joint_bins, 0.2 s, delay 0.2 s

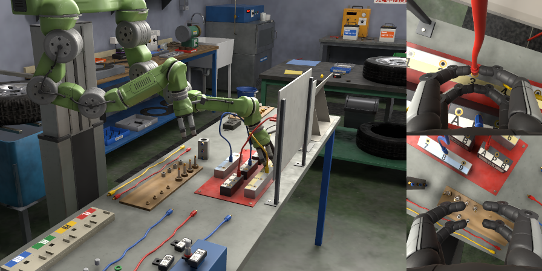R joints -33 -28 87 59 49 -133 140, 439 32 187, 18 12 -98, 53 -85 0, 27, tips 19 -21 131, 18 22 131, -18 22 130, -18 -22 131. L joints 1 16 39 37 16 -81 129, 696 241 47, 40 12 -91, 29 -96 0, 9, tips 19 13 130, 18 -12 131, -18 -5 129, -18 5 130. Torso joints 805. Base. Camera 1165 -1274 720, -43 84 -34, 89 46 1

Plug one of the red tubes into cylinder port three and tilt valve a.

128 128 128 128 128 128 128 54 128 128 128 128 128 128 128 128 128 128 128 128 130 145 125 110 143 107 133 0 128 128 128 128 128 128 128 128 128 128 128 128 128 128 128 128
